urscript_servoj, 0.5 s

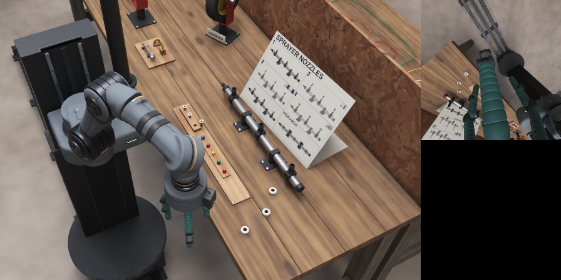R joints 7 -28 20 82 -28 93 -14, 559 114 292, 0 0 -100, 14 -99 0, 100. Torso joints 789. Base. Camera 1163 -137 1426, -56 29 -77, 46 89 0
servoj([0.1184, -0.4884, 0.3518, 1.4358, -0.4836, 1.6163, -0.2524])
rq_move(57)
set_torso([0.789])
set_base([0.000, 0.000, 0.0000])

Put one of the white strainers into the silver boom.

servoj([-0.0131, -0.6359, 0.3290, 1.5911, -0.4167, 1.4390, -0.1504])
rq_move(190)
